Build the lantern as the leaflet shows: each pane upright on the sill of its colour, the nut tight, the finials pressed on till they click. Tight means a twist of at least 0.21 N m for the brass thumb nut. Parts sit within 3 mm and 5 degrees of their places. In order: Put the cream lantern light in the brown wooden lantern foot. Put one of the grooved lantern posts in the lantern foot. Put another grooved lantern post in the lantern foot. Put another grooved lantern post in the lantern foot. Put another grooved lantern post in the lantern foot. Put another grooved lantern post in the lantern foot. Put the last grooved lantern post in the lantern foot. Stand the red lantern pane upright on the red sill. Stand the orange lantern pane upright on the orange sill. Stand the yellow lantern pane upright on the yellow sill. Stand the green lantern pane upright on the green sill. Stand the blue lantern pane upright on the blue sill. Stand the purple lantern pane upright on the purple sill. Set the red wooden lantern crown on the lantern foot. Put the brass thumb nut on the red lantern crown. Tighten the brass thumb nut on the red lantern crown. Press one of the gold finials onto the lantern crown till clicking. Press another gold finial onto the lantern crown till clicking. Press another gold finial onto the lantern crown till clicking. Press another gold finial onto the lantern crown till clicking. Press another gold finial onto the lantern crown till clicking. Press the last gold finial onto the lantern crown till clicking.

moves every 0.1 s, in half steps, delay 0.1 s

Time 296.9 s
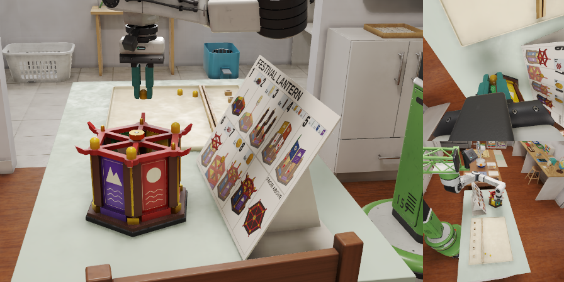C523 R462599532500600500600500502017e529540487

R508480400
R506484410
R505494432
R504504458
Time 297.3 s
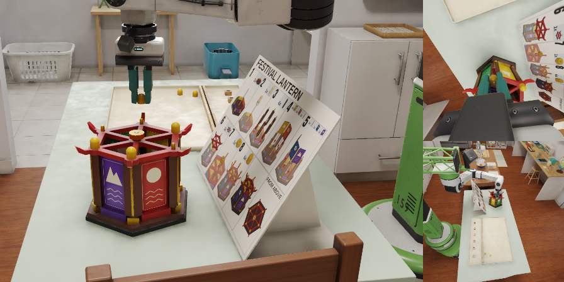C523 R463595512500600500600500501017e540535482

R501506480
hold
hold
hold
R501510499
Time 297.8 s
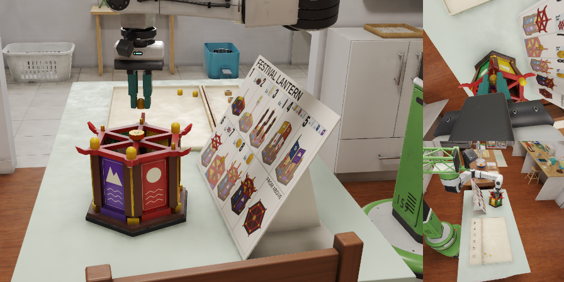C523 R464596508500600500600500501017e542535482

R501520499
R500526497
R500524497
R501520499
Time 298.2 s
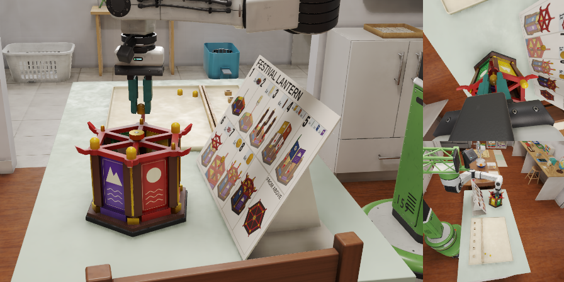C523 R464599507500600500600500501017e542537482

R500514500
R500514500
R500514500
R500508500
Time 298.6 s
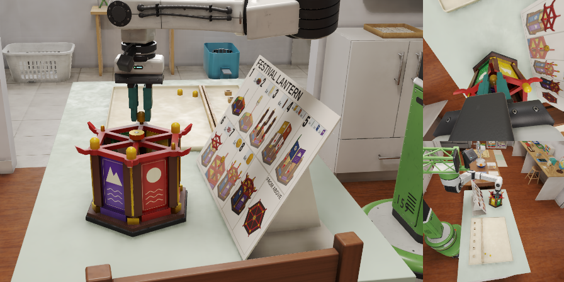C523 R464603507500600500600500501017e543539483

hold
hold
R501506501
R501510501
R501514501
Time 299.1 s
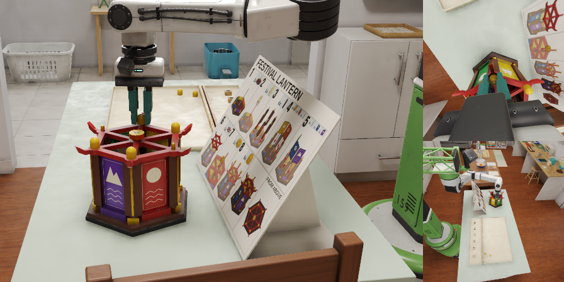C523 R464604507500600500600500501017e543539483

R500518500e499502501
hold
R500514500
hold
